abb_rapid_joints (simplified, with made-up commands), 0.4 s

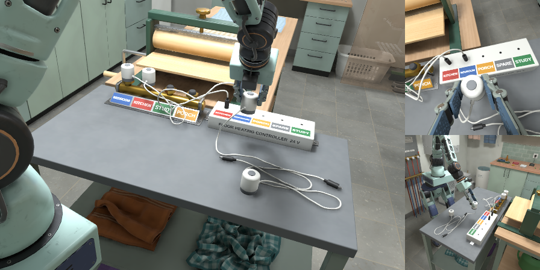R joints 22 29 4 109 61 22 91, 634 -100 158, 58 17 -79, 29 -96 0, 40. Torso joints 361. Base. Camera -116 -367 538, 74 39 -55, 51 -86 8
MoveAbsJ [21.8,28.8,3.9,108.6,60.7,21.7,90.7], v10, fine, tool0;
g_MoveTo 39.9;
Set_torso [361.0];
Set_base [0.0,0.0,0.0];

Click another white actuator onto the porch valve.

MoveAbsJ [17.6,26.1,9.2,111.5,60.8,23.0,86.5], v300, fine, tool0;
g_MoveTo 0.8;
